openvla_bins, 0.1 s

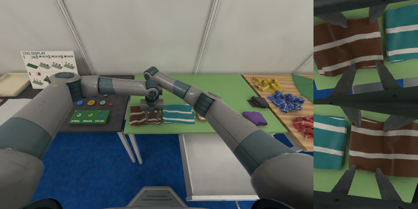R -30 3 845, 0 66 75, -100 1 -1, 56. L -28 94 763, 0 66 75, 100 0 0, 56. Base. Head 0 48. Camera 1472, 0 -67 -75

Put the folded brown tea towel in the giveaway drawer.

128 128 128 128 128 128 112 128 128 128 128 128 128 112 128 128 128 128 128
